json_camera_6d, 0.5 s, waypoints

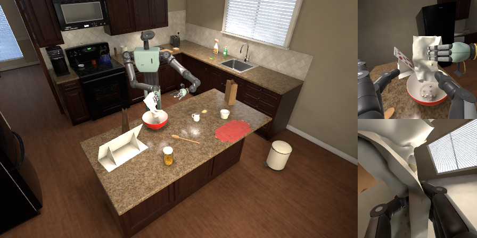R -248 -195 2102, 6 60 -80, 94 -30 -16, 1, tips 0 -18 142, 23 -5 144, 0 0 147, -23 -4 144. L -59 -239 2111, -88 35 -32, -43 -30 85, 72, tips 0 46 145, 23 -101 131, 0 -44 147, -23 -102 129. Base. Camera 2303, 0 -81 -59
{"right": {"position": [-0.248, -0.195, 2.102], "rotation": [0.335, 0.742, 0.581, 0.940, -0.302, -0.157], "gripper": 0.001, "thumb": [0.000, -0.018, 0.142], "index": [0.023, -0.005, 0.144], "middle": [0.000, 0.000, 0.147], "ring": [-0.023, -0.004, 0.144]}, "left": {"position": [-0.059, -0.239, 2.111], "rotation": [-0.202, -0.888, -0.413, -0.426, -0.300, 0.854], "gripper": 0.072, "thumb": [0.000, 0.046, 0.145], "index": [0.023, -0.101, 0.131], "middle": [0.000, -0.044, 0.147], "ring": [-0.023, -0.102, 0.129]}, "base": [0.000, 0.000, 0.000]}

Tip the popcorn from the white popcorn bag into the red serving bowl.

{"right": {"position": [-0.248, -0.195, 2.102], "rotation": [0.334, 0.743, 0.580, 0.941, -0.301, -0.156], "gripper": 0.000, "thumb": [0.000, -0.012, 0.140], "index": [0.023, -0.008, 0.143], "middle": [0.000, -0.009, 0.143], "ring": [-0.023, -0.007, 0.143]}, "left": {"position": [-0.059, -0.239, 2.111], "rotation": [-0.202, -0.888, -0.413, -0.426, -0.300, 0.854], "gripper": 0.073, "thumb": [0.000, 0.046, 0.145], "index": [0.023, -0.103, 0.128], "middle": [0.000, -0.044, 0.147], "ring": [-0.023, -0.102, 0.129]}, "base": [0.000, 0.000, 0.000]}
